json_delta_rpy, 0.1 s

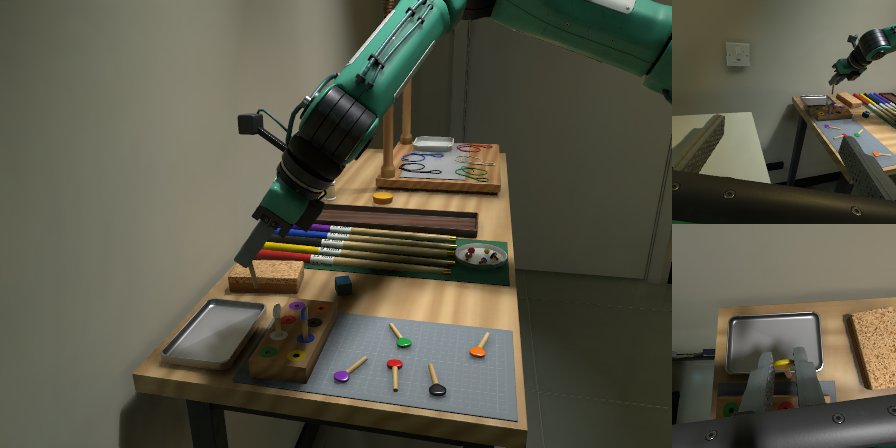R 703 -506 117, 46 -37 -80, -62 -79 1, 19. L 639 88 245, 45 -88 -15, -89 -44 -6, 110. Camera 945 145 429, -46 -80 -37, -86 51 -3

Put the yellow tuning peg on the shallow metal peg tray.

{"right": {"position": {"x": 0.5, "y": -7.0, "z": -10.4}, "rotation": {"roll": 1.4, "pitch": 1.7, "yaw": 1.4}, "grip": 0.13}, "left": {"position": {"x": 0.1, "y": -0.4, "z": -0.1}}}
